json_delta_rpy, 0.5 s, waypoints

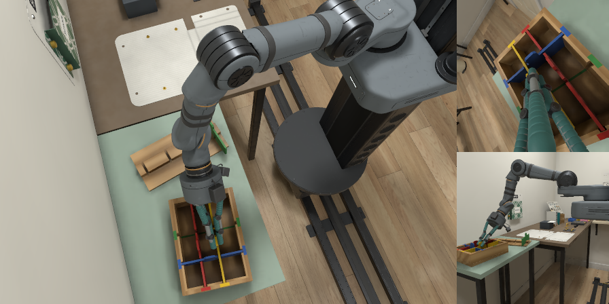R 598 335 73, 7 72 -69, 99 -10 -1, 10. Base. Camera 602 475 1024, -11 -36 -93, -95 32 -1

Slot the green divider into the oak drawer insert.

{"arm": {"position": {"x": 0.0, "y": -0.1, "z": -0.7}, "grip": 0.20}, "base": {"forward": 0.0, "left": -0.1, "turn_left": 0.0}}
